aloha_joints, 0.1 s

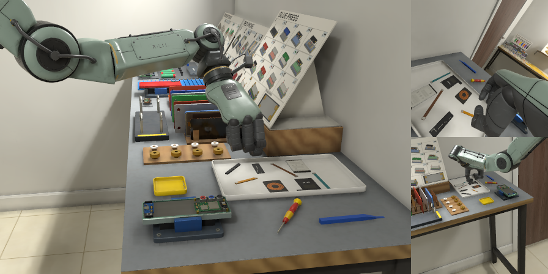R joints -2 36 58 -40 -95 100, 719 -115 72, 11 -6 -99, -16 -99 4, 6, tips 22 38 129, 24 74 131, 8 52 89, -13 49 79. Torso joints 745. Base. Camera 201 -787 425, 49 80 -35, 85 -52 0
[-0.036, 0.634, 1.012, -0.695, -1.659, 1.752, 0.05, 0.022, 0.038, 0.129, 0.024, 0.074, 0.131, 0.008, 0.052, 0.089, -0.013, 0.049, 0.079, 0.745, 0.000, 0.000, 0.000]

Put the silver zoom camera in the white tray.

[-0.029, 0.603, 1.067, -0.697, -1.679, 1.738, 0.05, 0.022, 0.039, 0.129, 0.024, 0.074, 0.131, 0.007, 0.053, 0.089, -0.013, 0.049, 0.079, 0.745, 0.000, 0.000, 0.000]
